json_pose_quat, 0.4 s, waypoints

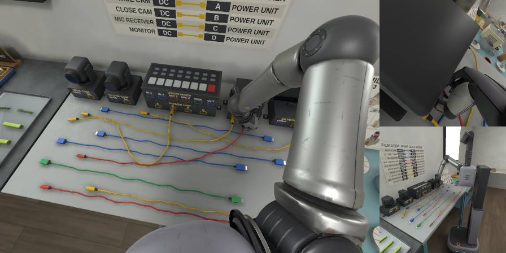R 447 -295 15, 27 13 -95, -31 -93 -21, 1, tips 15 29 90, 15 46 92, 6 38 53, -8 36 47. Base. Head -10 59. Camera 116 -13 623, 51 -9 -86, -17 -98 0
{"arm": {"position": [0.447, -0.295, 0.015], "rotation": [0.087, -0.974, 0.170, -0.123], "gripper": 0.001, "thumb": [0.015, 0.029, 0.090], "index": [0.015, 0.046, 0.092], "middle": [0.006, 0.038, 0.053], "ring": [-0.008, 0.036, 0.047]}, "base": [0.000, 0.000, 0.000], "head": [-0.175, 1.028]}

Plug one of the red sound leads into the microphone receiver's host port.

{"arm": {"position": [0.464, -0.295, 0.014], "rotation": [0.087, -0.974, 0.170, -0.124], "gripper": 0.000, "thumb": [0.018, 0.051, 0.075], "index": [0.022, 0.025, 0.073]}}
